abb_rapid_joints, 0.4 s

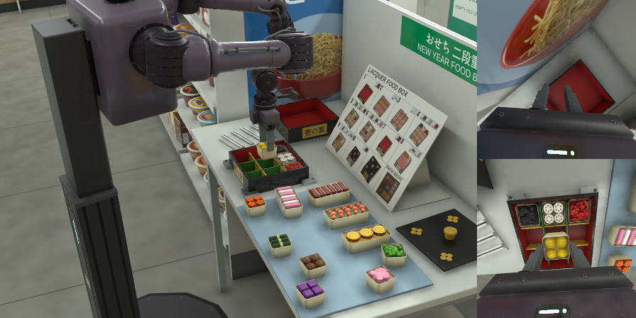R joints 84 11 -107 87 -72 -5 -3, 438 0 110, -1 -1 -100, -17 -98 1, 51. L joints 87 23 -102 45 -68 -9 -32, 697 282 174, 26 19 -95, 57 -82 0, 30. Torso joints 785. Base. Camera -360 -1399 980, 39 78 -50, 88 -48 -6
T_ROB_R: MoveAbsJ [83.8,10.6,-107.1,87.0,-71.9,-5.1,-3.5], vmax, fine, tool0;
T_ROB_R: g_MoveTo 51.2;
T_ROB_L: MoveAbsJ [86.6,22.9,-102.1,45.3,-68.1,-9.2,-32.2], vmax, fine, tool0;
T_ROB_L: g_MoveTo 30.2;
Set_torso [784.9];
Set_base [0.0,0.0,0.0];

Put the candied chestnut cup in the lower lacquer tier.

T_ROB_R: MoveAbsJ [83.5,10.2,-107.2,86.4,-71.5,-5.3,-3.7], vmax, fine, tool0;
T_ROB_R: g_MoveTo 50.6;
Set_base [-0.1,-0.2,0.0];
